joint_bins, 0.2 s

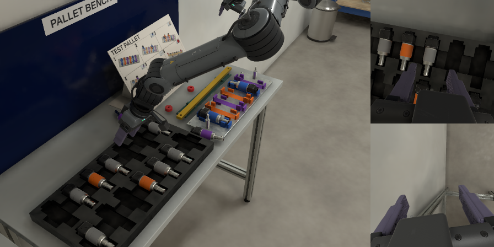R joints -33 -3 37 116 -14 -63 88, 229 -515 149, 25 -35 -90, -93 19 -33, 94. L joints 7 71 -38 88 -30 -15 61, 455 522 165, 46 -1 -89, -33 -93 -16, 58. Torso joints 706. Base. Camera 87 1380 948, 15 -77 -63, -98 -20 0

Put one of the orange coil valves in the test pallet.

128 128 128 128 128 128 128 255 146 120 130 91 111 161 112 156 128 128 128 128
